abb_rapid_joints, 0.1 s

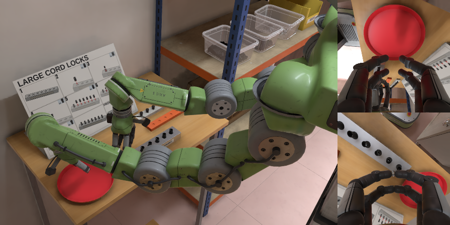R joints -36 48 14 42 132 131 52, 562 154 85, -1 -1 -100, -45 89 -1, 4, tips 18 -11 130, 18 10 130, -18 7 130, -18 -6 130. L joints 23 35 23 51 143 154 -74, 607 303 104, 3 -45 -89, 100 7 0, 21, tips 18 19 146, 18 -19 146, -18 -18 146, -18 19 147. Torso joints 675. Base. Camera -24 780 943, 42 -64 -64, -81 -58 4
T_ROB_R: MoveAbsJ [-36.3,48.2,13.6,41.8,131.8,131.3,51.8], vmax, fine, tool0;
T_ROB_R: g_MoveTo 4.3;
T_ROB_R: Set_thumb [18.4,-10.7,130.1];
T_ROB_R: Set_index [18.4,9.6,129.8];
T_ROB_R: Set_middle [-18.4,6.7,129.7];
T_ROB_R: Set_ring [-18.4,-5.7,129.6];
T_ROB_L: MoveAbsJ [22.8,35.2,23.1,50.6,143.0,154.0,-73.6], vmax, fine, tool0;
T_ROB_L: g_MoveTo 21.4;
T_ROB_L: Set_thumb [18.3,18.5,146.1];
T_ROB_L: Set_index [18.4,-18.9,146.2];
T_ROB_L: Set_middle [-18.4,-18.4,146.4];
T_ROB_L: Set_ring [-18.4,18.8,146.6];
Set_torso [675.5];
Set_base [0.0,0.0,0.0];

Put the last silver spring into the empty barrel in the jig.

T_ROB_R: MoveAbsJ [-37.4,51.7,9.3,40.0,135.6,125.7,56.5], vmax, fine, tool0;
T_ROB_R: g_MoveTo 0.0;
T_ROB_R: Set_thumb [18.4,-8.4,128.9];
T_ROB_R: Set_index [18.4,5.7,127.9];
T_ROB_R: Set_middle [-18.4,2.9,127.8];
T_ROB_R: Set_ring [-18.4,-2.9,127.9];
T_ROB_L: MoveAbsJ [22.8,35.2,23.1,50.6,143.0,154.1,-73.6], vmax, fine, tool0;
T_ROB_L: g_MoveTo 21.5;
T_ROB_L: Set_thumb [18.3,19.1,146.0];
T_ROB_L: Set_index [18.4,-19.1,146.3];
T_ROB_L: Set_middle [-18.4,-18.2,146.7];
T_ROB_L: Set_ring [-18.4,18.9,146.6];
Set_base [-0.1,-0.1,0.0];
